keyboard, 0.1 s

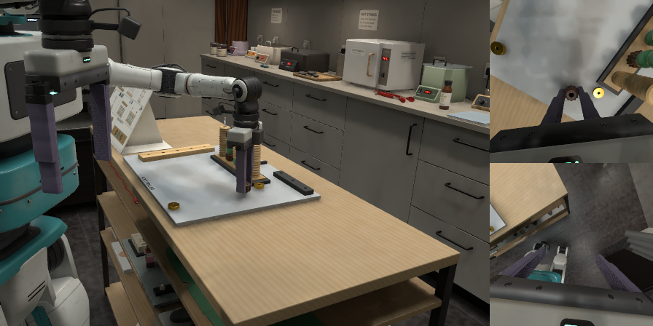R -231 219 607, 0 100 0, -18 0 -98, 128. L 11 447 1121, 0 100 0, 38 0 93, 34. Base. Camera 493, 1 32 95, 100 -3 0

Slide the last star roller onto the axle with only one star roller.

L> r20 w8 x34
